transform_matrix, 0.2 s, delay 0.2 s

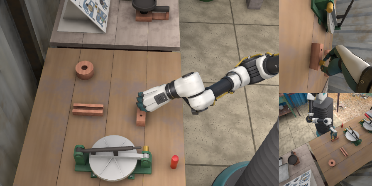R 469 -472 60, 19 -69 -70, 97 26 0, 8, tips 15 29 124, 16 60 125, 7 44 71, -10 40 63, -21 39 57. Base. Camera 827 159 1148, -28 -51 -82, -89 46 1
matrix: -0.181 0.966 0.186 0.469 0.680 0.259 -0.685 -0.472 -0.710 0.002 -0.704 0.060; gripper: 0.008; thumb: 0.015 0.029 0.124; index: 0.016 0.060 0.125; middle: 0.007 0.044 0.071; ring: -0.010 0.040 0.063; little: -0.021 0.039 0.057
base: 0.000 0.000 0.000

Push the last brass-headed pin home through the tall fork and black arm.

matrix: -0.181 0.966 0.186 0.469 0.680 0.259 -0.686 -0.471 -0.710 0.002 -0.704 0.064; gripper: 0.000; thumb: 0.017 0.047 0.118; index: 0.019 0.043 0.119; middle: 0.007 0.044 0.065; ring: -0.010 0.041 0.058; little: -0.021 0.040 0.053
